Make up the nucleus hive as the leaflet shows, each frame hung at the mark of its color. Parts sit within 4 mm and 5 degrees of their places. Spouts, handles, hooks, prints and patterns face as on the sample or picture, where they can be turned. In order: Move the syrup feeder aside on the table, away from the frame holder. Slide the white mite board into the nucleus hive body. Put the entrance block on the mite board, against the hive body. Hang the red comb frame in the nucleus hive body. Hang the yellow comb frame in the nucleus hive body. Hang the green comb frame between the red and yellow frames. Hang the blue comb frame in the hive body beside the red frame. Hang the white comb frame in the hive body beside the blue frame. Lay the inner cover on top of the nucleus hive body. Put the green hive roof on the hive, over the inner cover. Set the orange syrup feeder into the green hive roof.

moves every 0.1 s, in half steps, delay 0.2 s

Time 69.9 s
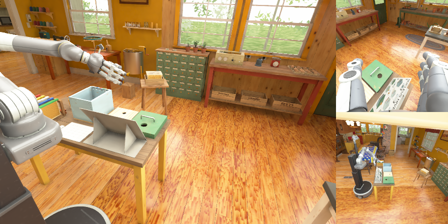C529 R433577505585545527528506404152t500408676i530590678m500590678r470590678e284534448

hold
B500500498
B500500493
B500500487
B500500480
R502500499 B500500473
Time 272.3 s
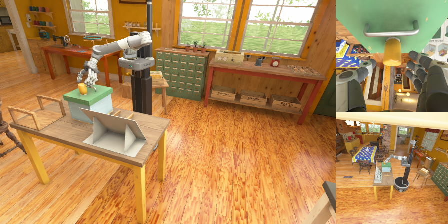C529 R340625589468574440588500453084t500445676i530552678m500553678r470552678e456549641

R508444516
R507450514
R505462511
R504476507
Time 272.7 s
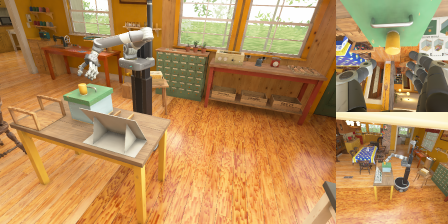C529 R342612593468574440588500453084t500445676i530552678m500553678r470552678e459541647

R502486504
R501492502
R500494500
hold
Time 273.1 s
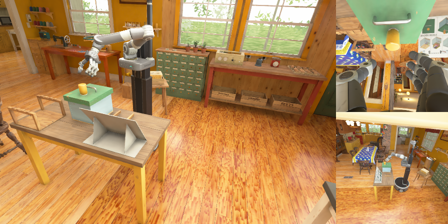C529 R343607594468574441588500453084t500445676i530552678m500553678r470552678e461538650

hold
hold
hold
hold
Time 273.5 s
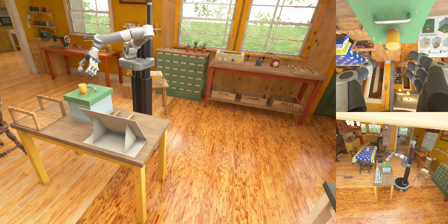C529 R343607594468574441588500453084t500445676i530552678m500553678r470552678e461537651

hold
hold
hold
hold
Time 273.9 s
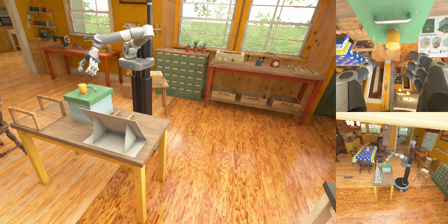C529 R343607594468574441588500453084t500445676i530552678m500553678r470552678e461537651

hold
hold
hold
hold
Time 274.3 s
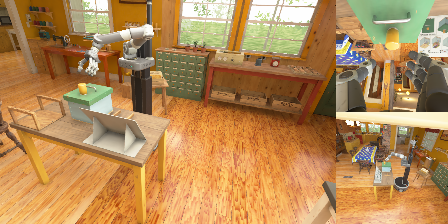C529 R343607594468574441588500453084t500445676i530552678m500553678r470552678e461537651

done
